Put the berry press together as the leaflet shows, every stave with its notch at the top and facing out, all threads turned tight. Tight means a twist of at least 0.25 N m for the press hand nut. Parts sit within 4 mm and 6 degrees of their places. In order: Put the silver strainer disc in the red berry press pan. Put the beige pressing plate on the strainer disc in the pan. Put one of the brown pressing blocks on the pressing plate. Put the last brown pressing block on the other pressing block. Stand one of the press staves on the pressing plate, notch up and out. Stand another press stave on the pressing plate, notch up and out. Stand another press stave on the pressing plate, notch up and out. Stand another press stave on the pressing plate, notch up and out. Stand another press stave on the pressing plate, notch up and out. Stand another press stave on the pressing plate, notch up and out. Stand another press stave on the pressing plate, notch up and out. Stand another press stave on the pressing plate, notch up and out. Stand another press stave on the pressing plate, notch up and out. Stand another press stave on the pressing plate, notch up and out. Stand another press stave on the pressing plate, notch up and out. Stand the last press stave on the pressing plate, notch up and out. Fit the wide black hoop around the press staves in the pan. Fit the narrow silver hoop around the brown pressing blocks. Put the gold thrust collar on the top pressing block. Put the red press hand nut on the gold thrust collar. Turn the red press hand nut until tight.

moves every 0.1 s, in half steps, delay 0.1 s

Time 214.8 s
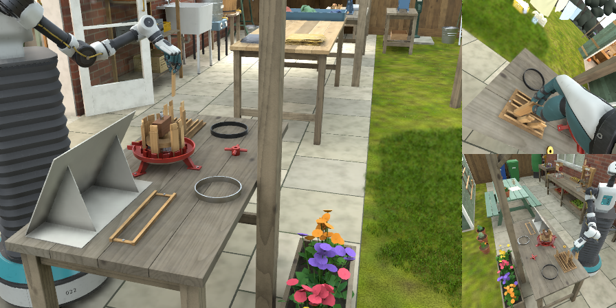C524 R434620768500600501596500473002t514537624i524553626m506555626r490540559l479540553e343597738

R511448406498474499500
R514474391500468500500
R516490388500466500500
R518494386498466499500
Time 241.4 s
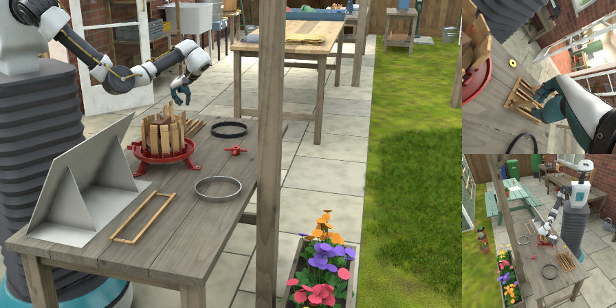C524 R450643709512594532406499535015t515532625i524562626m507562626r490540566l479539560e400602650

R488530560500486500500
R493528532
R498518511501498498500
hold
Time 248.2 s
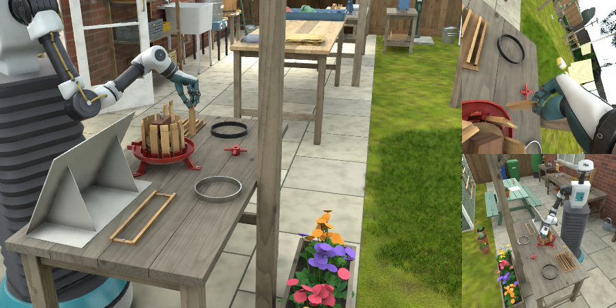C524 R461633670522594475580498560002t515538625i524554626m506555625r490541558l478541552e375617620

R508492474498540499500
R508492474499538497500
R505492475500538500500
R489492473500534500500
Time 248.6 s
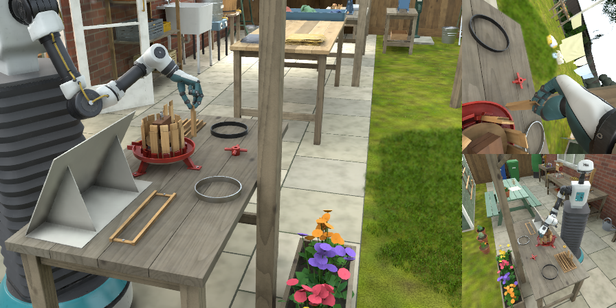C524 R463632664515594470593497536002t515538625i524554626m506555625r490541558l478541552e376617624

R465492473498526499500
R450500478498514499500
R452506484
R465510491500502500500
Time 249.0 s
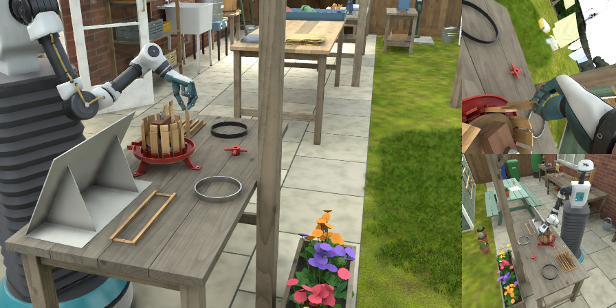C524 R455633660511594468597496523002t515538625i524554626m506555625r490541558l478541552e370619622

R484504499
R496500502
hold
hold
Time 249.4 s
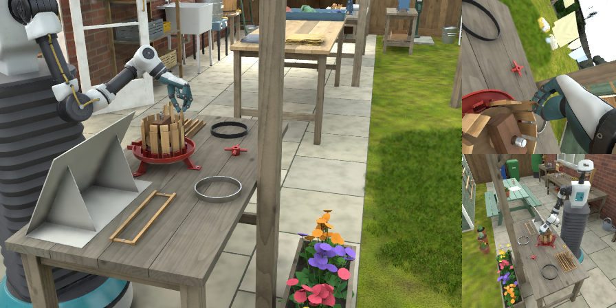C524 R453634659511594468597496523002t515538625i524554626m506555625r490541558l478541552e368619622

hold
hold
hold
Rt500509497i498494498m500496498r500501500
hold
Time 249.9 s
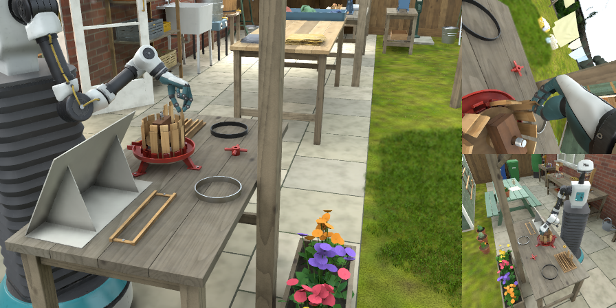C524 R453634659511594468597497523002t515538625i524554626m506555625r490542558l478541552e368619622

R501498503
hold
hold
hold
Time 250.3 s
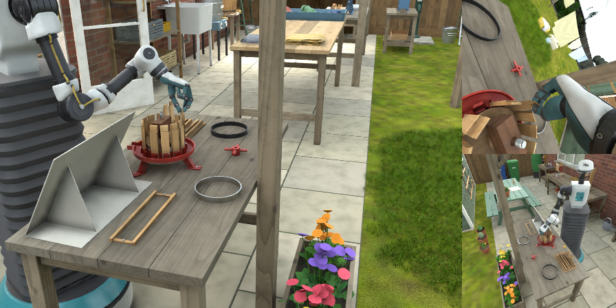C524 R453634659511594468597497523002t514538625i523554626m506555625r490542558l478541552e368619622

R499498502501502498500
R499498502504506498500
R499500502
R499500502501504498500
R499500502
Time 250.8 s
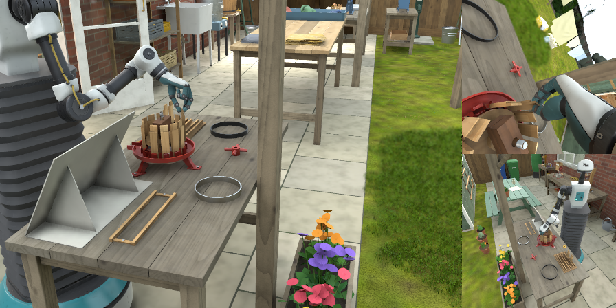C524 R453634659511595469598495520002t514538625i523554626m506555625r490542558l478541552e368620622

hold
hold
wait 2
R494500501501500498500
R490502500
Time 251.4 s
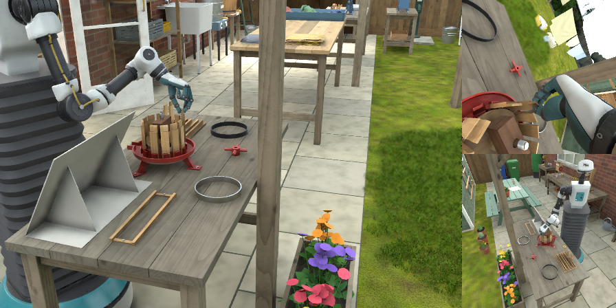C524 R453634659511594469598495520002t514538625i523554626m506555625r490542558l478541552e367620622

R490504500
R494506501
R497508501
R499510502
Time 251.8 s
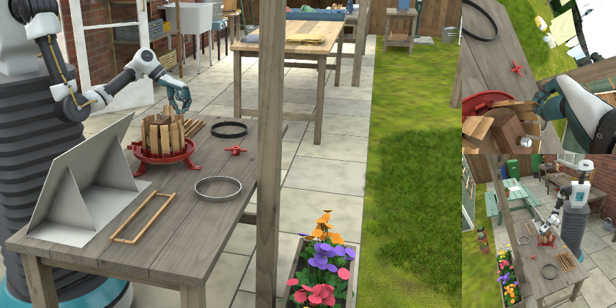C524 R452636659512595470598494519002t514538625i523554626m506555625r490542558l478541552e365620622

R499512502t502509497
R499518502
R499524502
R499528502
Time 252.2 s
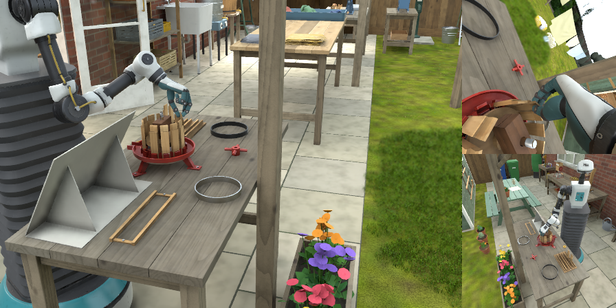C524 R452640659512595470598494519002t515538625i523554626m506555625r490542558l478541552e364620621

R499516502
hold
hold
Rt501507499i500496499m500497499
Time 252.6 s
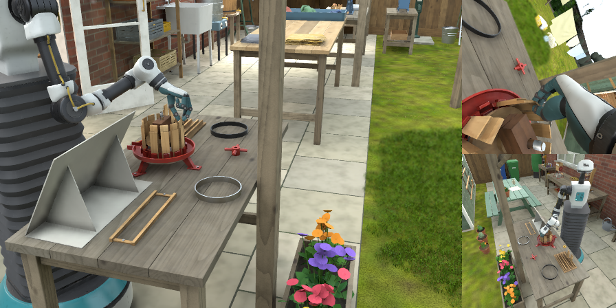C524 R452643659512595470598494519003t514537625i524554626m506555626r490542558l478541552e363621621

Rt500502500i500499500m500499500
Rt500499500i500501500m500501500
Rt500497500i500503500m500503500
Rt500495499i500505499m500505499
Rt501492499i500511500m500509500r500498503l500499502
Rt501494500i500508500m500506500r500497504l501498503
Rt501497500i500505500r500498507l501499505
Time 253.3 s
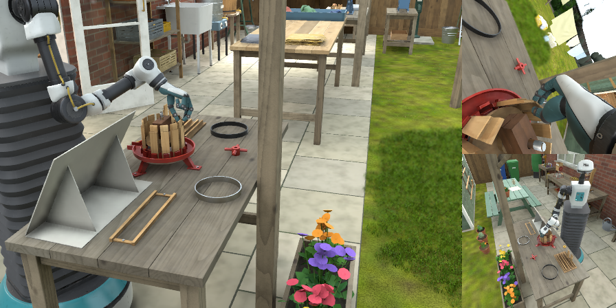C524 R452643659512595470598494519016t515531624i523562626m506562625r490541559l478540553e363621621

hold
Rl500500503
R499492502
R501474503r500500501l500500502
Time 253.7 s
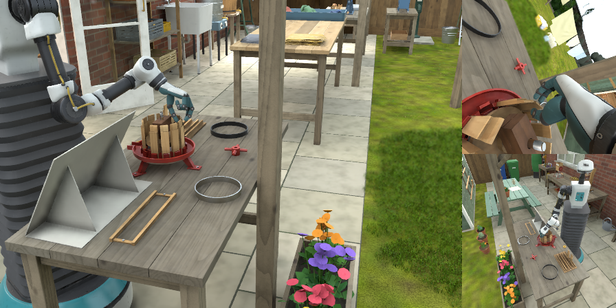C524 R452643659512595470598494519020t515529624i523564625m506564625r490540565l479539558e363621621

R504454505
R503438514500492500500
R499434523500480500500
R491456530500470500500
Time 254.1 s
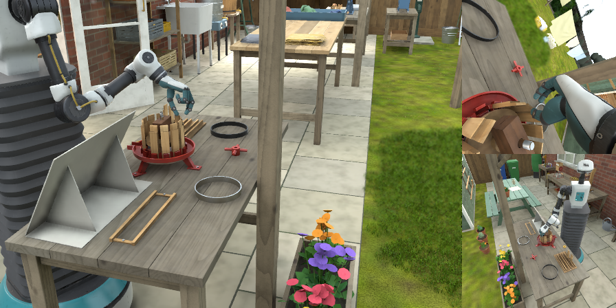C524 R453635660512595470598494521020t515529624i523564625m506564625r490540566l479539559e366620622

R487482537500466500500
R482496541500462500500
R481498542500462500500
R482498541500462500500
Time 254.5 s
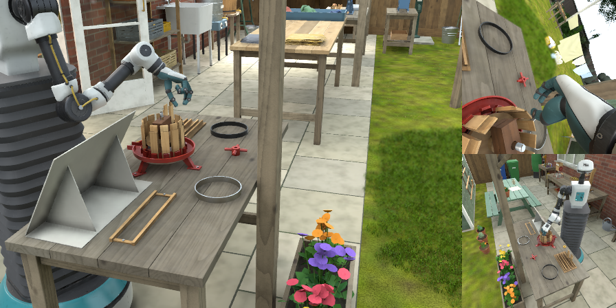C524 R450630668520595474588494547020t515529624i523564625m506564625r490540566l479539560e365620624

R483498542500460500500
R484496540498462499500
R484498540497462501500
R484496540499462502500
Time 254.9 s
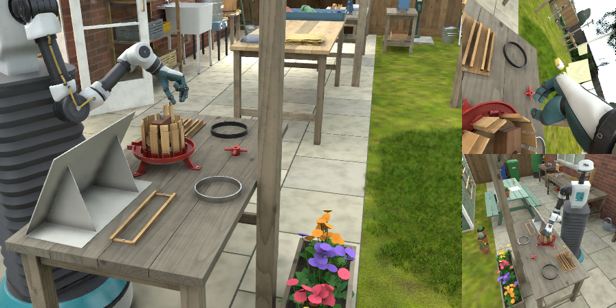C524 R447630677527594480571495570020t515529624i523564625m506564625r490540566l479539560e364621626

R484496540500462500500
R484496540500462500500
R483498542500462500500
R484498540500460500500
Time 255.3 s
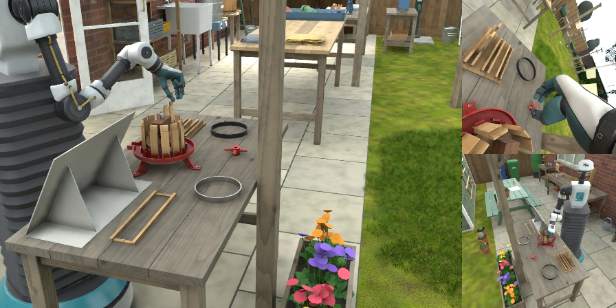C524 R445630685531594487549496587020t515529624i523564625m506564625r490540566l479539560e365621627

R484498540500462500500
R484498540500462500500
R484498540499462502500
R484496540500462500500
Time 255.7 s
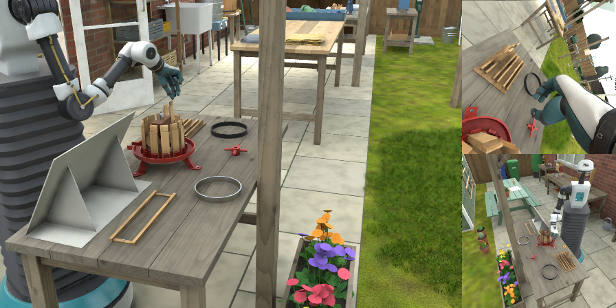C524 R442630694534594496523496597020t515529624i523564625m506564625r490540566l479539560e368620630

R486496539500462500500
R483498539500462500500
R486496539500462500500
R484498540500460500500
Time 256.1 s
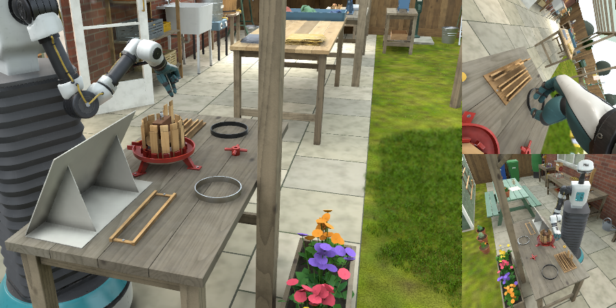C524 R439630702534594505496497600020t515529624i523564625m506564625r490540566l479539560e371619634

R486498541498460499500
R484496540498462499500
R484496540500462500500
R484498540500462500500
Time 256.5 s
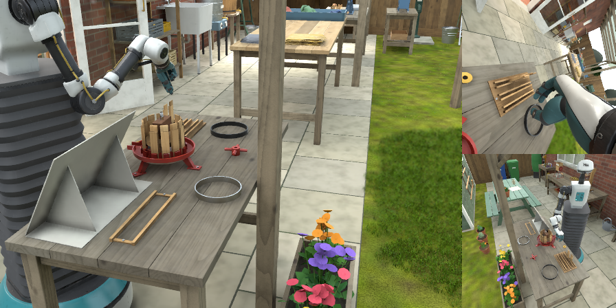C524 R436630711532594513468498595020t515529624i523564625m506564625r490540566l479539560e375618641

R486498539500462500500
R486498539498462499500
R484500540498462499500
R486504541500462500500
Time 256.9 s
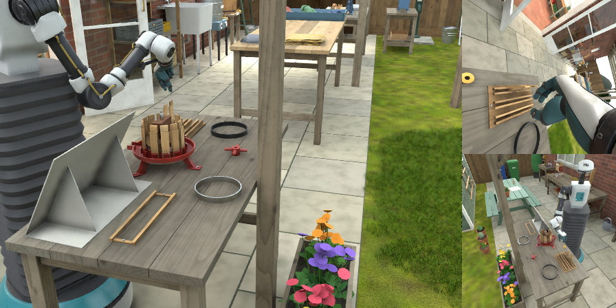C524 R433630718528594520446498584020t515529624i523564625m506564625r490540566l479539560e378616648

R486508541500462500500
R486512539498462499500
R486516539499462497500
R484522540501460498500
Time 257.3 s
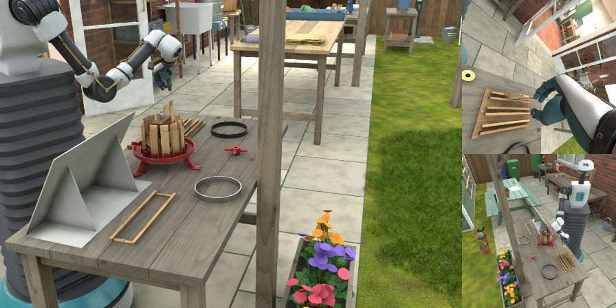C524 R430633728521594527422499563020t515529624i523564625m506564625r490540566l479539560e381611661

R484530540500462500500
R486540539498462499500
R487550537499464497500
R488552528501474498500
